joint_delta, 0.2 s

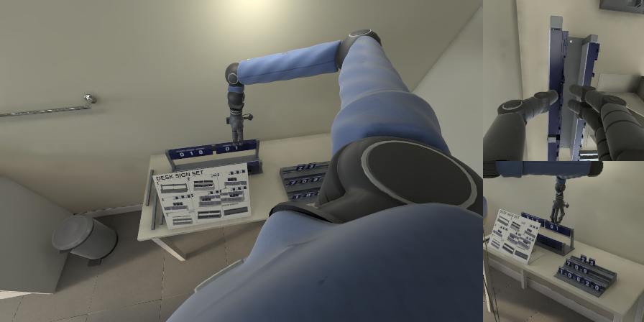R joints 82 65 -102 99 -72 -3 -26, 678 -509 204, -4 5 -100, -86 51 6, 18, tips 0 -22 177, 15 19 178, -15 18 178. Torso joints 882. Base. Head -41 52. Camera 114 -59 951, 46 -40 -79, -65 -76 0

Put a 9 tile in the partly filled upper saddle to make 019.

R508530506530486500500499t500502500i500500500m500500500 B500500500 E501500
